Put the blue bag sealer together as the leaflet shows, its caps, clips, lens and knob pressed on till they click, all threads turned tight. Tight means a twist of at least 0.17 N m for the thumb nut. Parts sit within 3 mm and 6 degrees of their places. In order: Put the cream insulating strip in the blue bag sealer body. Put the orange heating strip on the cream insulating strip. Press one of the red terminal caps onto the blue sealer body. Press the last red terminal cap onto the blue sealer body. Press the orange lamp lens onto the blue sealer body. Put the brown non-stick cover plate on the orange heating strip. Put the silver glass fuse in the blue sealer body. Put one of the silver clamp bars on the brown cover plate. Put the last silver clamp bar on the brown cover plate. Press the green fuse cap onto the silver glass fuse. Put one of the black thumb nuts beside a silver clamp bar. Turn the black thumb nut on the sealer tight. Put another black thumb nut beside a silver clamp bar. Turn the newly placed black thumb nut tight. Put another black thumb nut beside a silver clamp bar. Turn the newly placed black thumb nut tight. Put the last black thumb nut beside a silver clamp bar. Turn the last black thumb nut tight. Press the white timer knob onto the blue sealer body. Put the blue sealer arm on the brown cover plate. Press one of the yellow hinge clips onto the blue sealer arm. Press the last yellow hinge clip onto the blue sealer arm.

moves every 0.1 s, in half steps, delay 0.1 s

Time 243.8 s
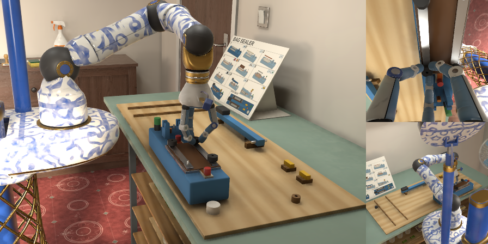C518 R510590490500600500404500527017t500484645i516503646m488513646e481519567

Rt500506497i486501495m507488495
Rt500500499i500499500m501500500
Rt500499500i501500500m500501500
Rt500498500i501501500m498500500
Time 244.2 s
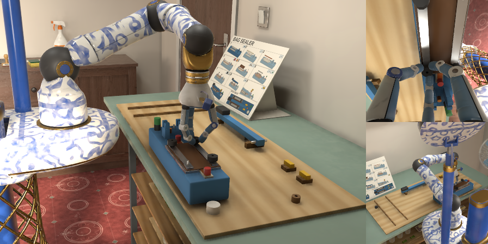C518 R510589491500600500404500527020t500483645i518502646m489515646e481519567

Rt500498500i500502499m497500500
Rt500497500i501503499m497500500
Rt500497500i502503499m496501500
Rt500499500i502503500m497501500
Ri501502500
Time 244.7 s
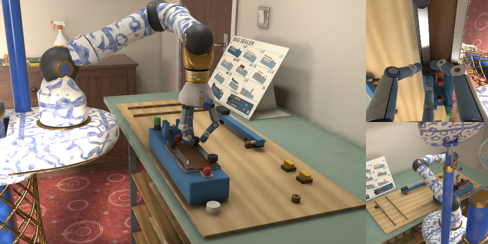C518 R510589491500600500404500527027t500479645i521505646m485515646e481519567

Rt500499500i501503500m498499500
Rt500498501i500504501m497498501
Ri500504501m497497500
Rt500498501i500504501m497498500
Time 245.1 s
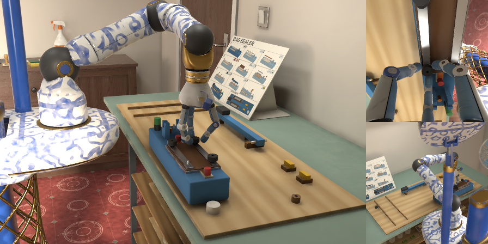C518 R510589491500600500404500527030t500477646i521509646m481514647e481519567

hold
hold
Ri500501500m499499500
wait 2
R498480500t500499500
R499458506500496500500e491488505
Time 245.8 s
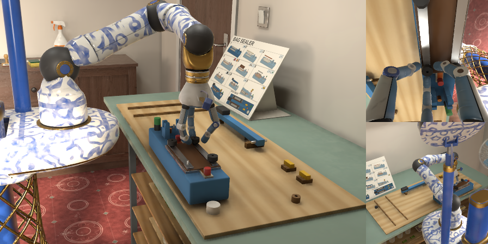C518 R510589491500600500404500527032t500476646i521512647m479512646e481518567

R500440528500478500500
R500434557500456502500
R497446591500430502500
R496464616500410500500e421460574
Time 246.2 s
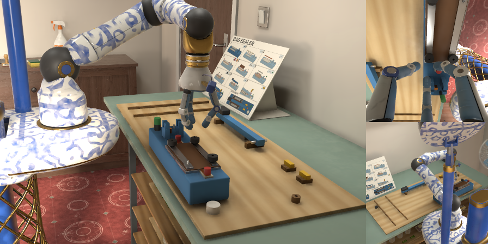C518 R509577499500600500400500506032t500476647i521512647m479512646e472511575

R496484632502400500500e413468575
R496496634502396502500e410472565
R497506636500394502500e409474555
R497512636500396502500e413476544
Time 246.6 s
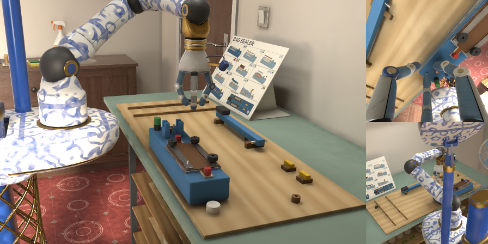C518 R509574526500600499422500438032t500476647i521512647m479512646e453505590

R498516633502396502500e420478533
R496520634502396502500e427482524
R496522634502398500500e436486519
R497524636502396500500e445488514
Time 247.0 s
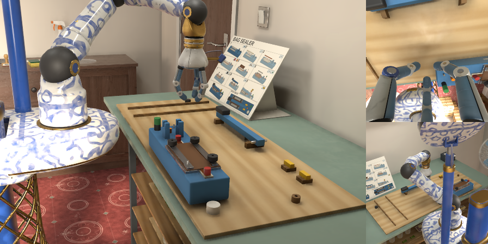C518 R508578554500600499485499401032t500476647i521512647m479512646e437501596

R498524632502398502500e457490508
R498526632502398502500e469494506
R498526633502398500500e477500507
R498526633502396500500e485504508
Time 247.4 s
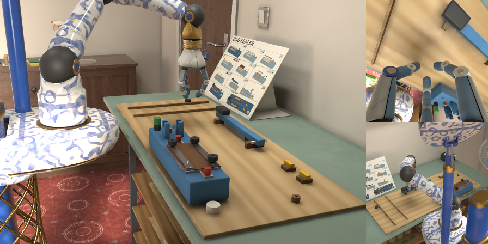C518 R508583582500600499556499417032t500476647i521512647m479512646e430501598

R498526632502398502500e495510509
R498526632504398501500e504516512
R498528633504398501500
R498530633502396500500
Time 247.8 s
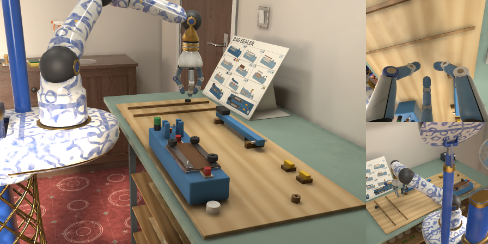C518 R507588610500600499597500478032t500476647i521512647m479512646e430504601

R500530631502398500500
R500530627504400501500m500501500e529546520
R500530615504412501500
R499528597502426500500
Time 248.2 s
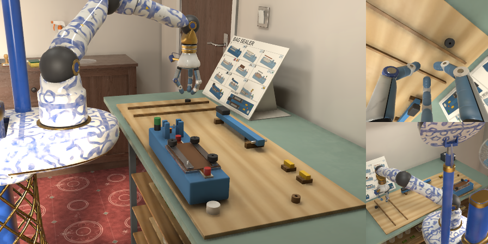C518 R507595637500600499587501548032t500476647i521512647m479512646e436514605

R501524568502446500500
R502518542504466499500
R502510518504484499500
R503504504
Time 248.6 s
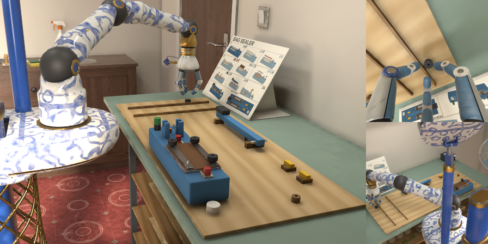C518 R507599650500600500566500575033t500476647i521512647m479513646e440519607

hold
hold
hold
R502510500
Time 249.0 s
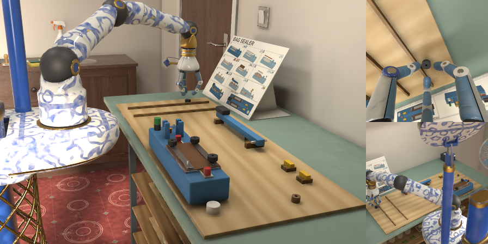C518 R507599650500600500565500576033t500476647i521512647m479513646e440519607

R504522499
R504530499
R502530500t500503500i497499500m502498500
R500524500t500505500i496498500m504497500
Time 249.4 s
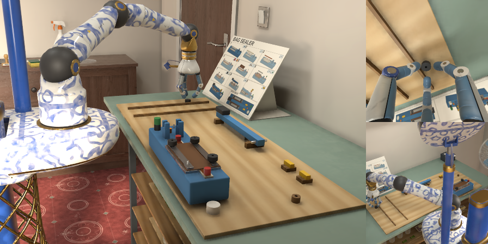C518 R508604650500600500565500576032t500476647i521512647m479513646e441522607

R500518500i496497500
Rt500505500i496497500m504498500
Rt500505500i496497500m504498500
Rt500505500i495498500m504498500
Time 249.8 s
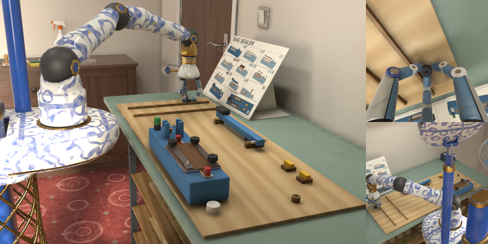C518 R508607650500600500565500576022t500481647i517509647m483510647e441523608

Rt500501499i498499499m501499499
Rt500505497i492496496m507495496
Rt500510494i487492492m513492492
Rt500513493i484490490m517490490
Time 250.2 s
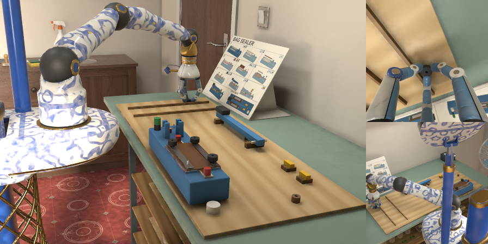C518 R508607650500600500565500576019t500483646i515509646m484509646e441523608

Rt500513494m516491491
hold
Ri485491492
R500498500
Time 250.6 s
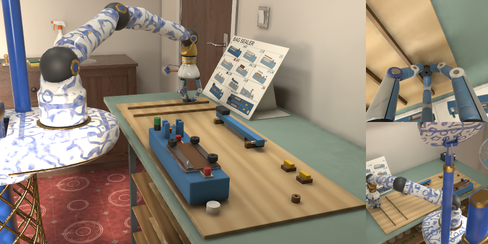C518 R508607650500600500565500576018t500483646i514508646m485509646e441523608

R499484496
R499468490
R499454462500494500500e484460488
R499448432498488500500e477442479
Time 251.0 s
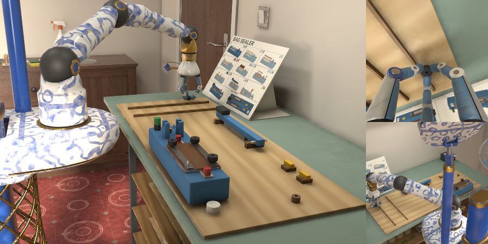C518 R507602647500600500564499577018t500483646i514508646m485509646e439518606

R498448397498484500500e473426467
R499452377498482502500e478418455
R500460367500480502500e483420448
R499464363498478500500e488426443
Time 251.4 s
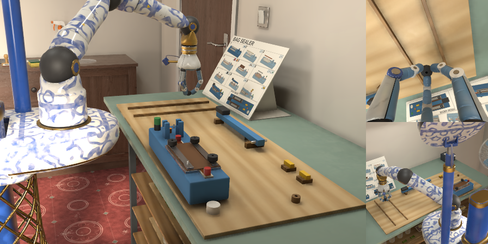C518 R507592624500600501554499584018t500483646i514508646m485509646e435502597

R497468361498478500500e492434441
R499470361498478500500e495440438
R499474361496480501500e501448437
R499476359496478501500e503452435
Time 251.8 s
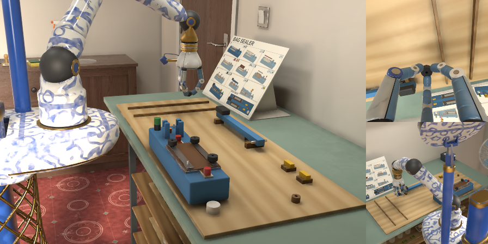C518 R507586595501600501540499592018t500483646i514508646m485509646e433488584

R499478359498478502500e505458433
R499478359498478502500e507462432
R499478361498480500500e507468434
R499478361498478500500m515490492e509472436
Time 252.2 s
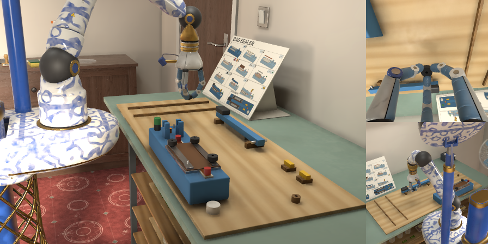C518 R506582566500600501526499597018t500483646i514508646m485509646e434480570

R499480359498478500500e512478438
R501482359496478501500e514482442
R501482359496480501500e517488447
R499482359498480500500e520494453
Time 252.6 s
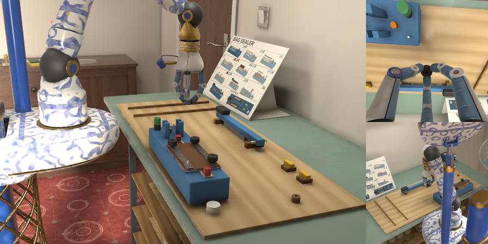C518 R506578538500600501510499599018t500483646i514508646m485509646e437476557

R499482359498478500500e524498456
R499484361498478500500e533502459
R501488361498478500500e541508462
R499492359498478500500e549514459
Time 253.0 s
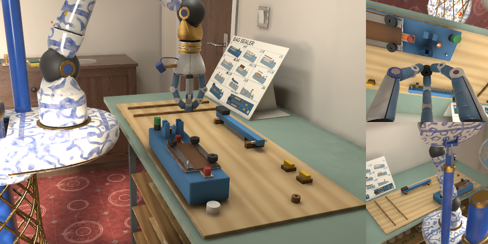C518 R505575509500600501495499600018t500483646i514508646m485509646e444476548

R499494359498480500500e554520454
R499498359498480500500e557524448
R499506359498478498500i486490491e560530439
R499514363500478498500e557534429
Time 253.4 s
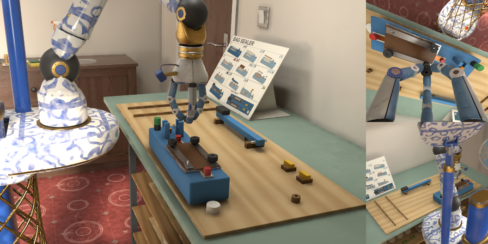C518 R505574480499600500479499598018t500483646i514508646m485509646e456481537

R499528379500482498500e541532418
R500540397498486498500e522526414
R499544434498490498500e509516434
R500538468e502508459
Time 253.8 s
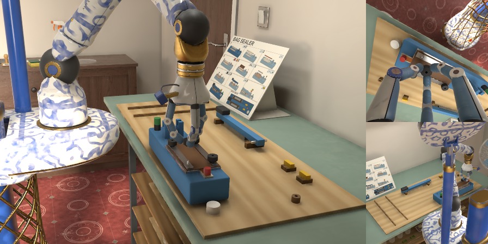C518 R504582459499600501469499595018t500483646i514508646m485509646e462487520

R501522492498498498500e498502482
hold
R500500500
hold
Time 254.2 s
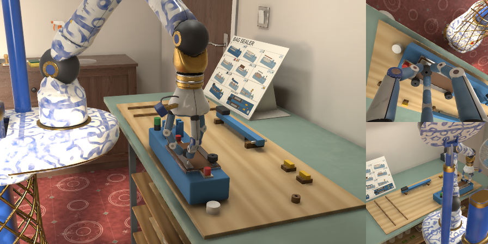C518 R504584457500600500468500595018t500483646i514508646m485509646e462487518

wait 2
R500506500
R500514498
R500518498e498502488
R500514500i486491492m514489492e494500487
